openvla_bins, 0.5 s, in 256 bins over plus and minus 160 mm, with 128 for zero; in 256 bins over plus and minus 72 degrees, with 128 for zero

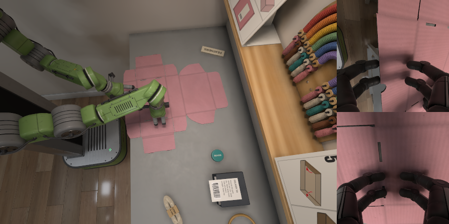R -46 16 847, 3 35 94, -13 -93 35, 25, tips 18 -20 131, 18 20 131, -18 20 131, -18 -20 131. L -203 -76 893, 47 24 85, 87 -28 -41, 48, tips 18 32 131, 18 -32 130, -18 -32 131, -18 32 131. Base. Camera 799, -2 -35 -94

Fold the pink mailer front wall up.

128 128 128 128 128 128 53 128 128 128 128 128 128 128 128 128 128 128 128 137 120 111 127 119 131 97 128 128 128 128 128 128 128 128 128 128 128 128 128 128 128
